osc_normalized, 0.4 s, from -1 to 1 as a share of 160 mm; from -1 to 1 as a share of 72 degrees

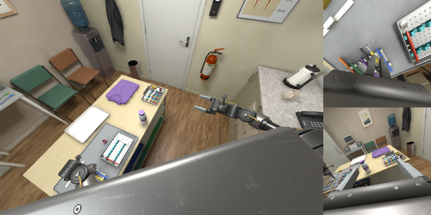R 478 -377 298, 69 71 -16, 70 -70 -14, 110. L 272 400 60, -4 -1 -100, 10 -99 0, 12. Base. Camera 119 -18 882, 54 -15 -83, -26 -96 0

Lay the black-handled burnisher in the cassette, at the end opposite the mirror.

[0.000, 0.000, 0.000, 0.000, 0.000, 0.000, -1.00, -0.047, 0.178, -0.048, 0.010, -0.017, 0.409, 0.79, 0.000, 0.000, 0.000]
